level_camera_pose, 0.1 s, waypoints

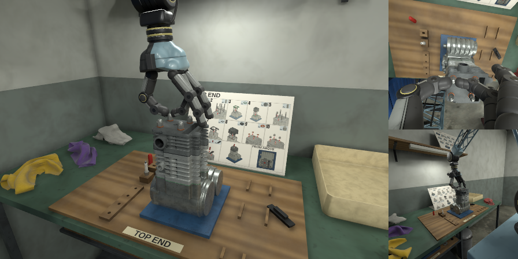R -64 160 542, 8 100 -2, 94 -8 -33, 5, tips 0 -15 158, 30 95 176, 0 14 161, -30 95 176. Base. Camera 442, 0 35 94, 100 1 0
R484540386508600498594492467005t500500500i500500500m500500500r500500500 B500500500

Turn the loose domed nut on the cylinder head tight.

R484540385507600496576492436000t500517488m500472478
